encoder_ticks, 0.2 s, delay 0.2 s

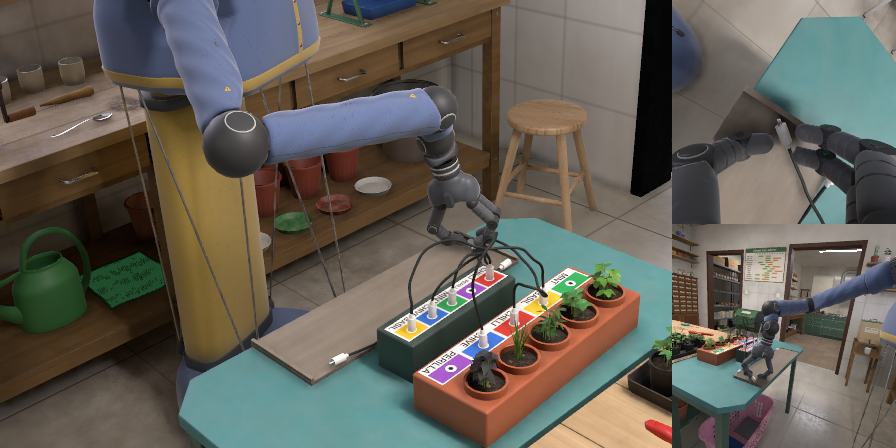R joints 61 42 -80 108 -70 -30 132, 709 -135 805, 22 16 -96, 94 23 25, 23, tips 0 -24 159, 15 22 160, -15 22 160. Torso joints 791. Base. Camera 1501 -1843 1878, -49 73 -47, 85 52 -7
2738,2525,1132,3278,1248,1703,3549,23,0,-24,159,15,22,160,-15,22,160,791,0,0,2048

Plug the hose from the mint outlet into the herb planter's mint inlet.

2730,2526,1131,3273,1259,1698,3537,23,0,-23,158,15,22,160,-15,22,160,791,0,0,2048
